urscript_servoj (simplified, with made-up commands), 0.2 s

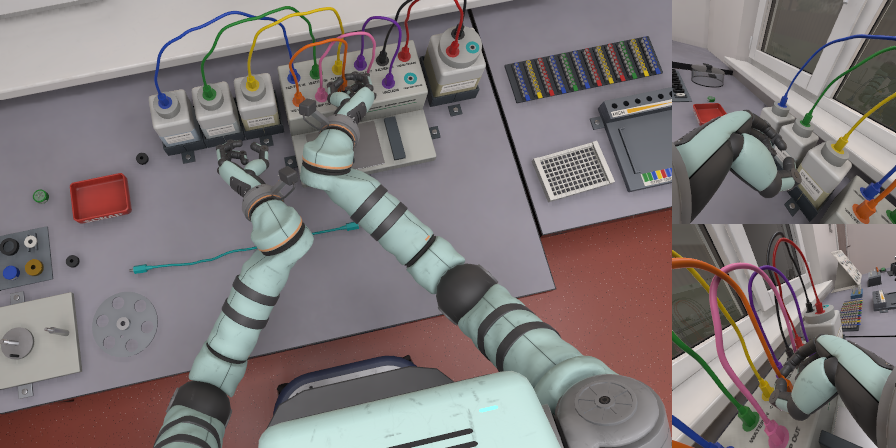R joints 48 -2 -23 64 -23 -84 171, 684 -90 861, 88 17 -44, 17 -98 -3, 0, tips 14 31 90, 15 46 92, 6 38 53. L joints 29 5 -29 97 -16 -84 156, 595 90 873, 83 -35 -44, -38 -93 3, 5, tips 14 -27 91, 15 -53 92, 5 -37 63. Torso joints 225. Base. Camera 188 34 1801, 25 -6 -97, -22 -98 0
right: servoj([0.8395, -0.0287, -0.4003, 1.1216, -0.4087, -1.4607, 2.9915])
right: rq_move(255)
right: set_thumb([0.014, 0.031, 0.090])
right: set_index([0.015, 0.046, 0.092])
right: set_middle([0.006, 0.038, 0.053])
left: servoj([0.5144, 0.0903, -0.5070, 1.7011, -0.2878, -1.4740, 2.7295])
left: rq_move(239)
left: set_thumb([0.014, -0.027, 0.091])
left: set_index([0.015, -0.053, 0.092])
left: set_middle([0.005, -0.037, 0.063])
set_torso([0.225])
set_base([0.000, 0.000, 0.0000])

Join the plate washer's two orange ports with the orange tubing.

right: servoj([0.8399, -0.0264, -0.4025, 1.1084, -0.4135, -1.4503, 2.9988])
right: set_thumb([0.015, 0.037, 0.088])
right: set_index([0.016, 0.041, 0.089])
left: set_index([0.015, -0.052, 0.092])
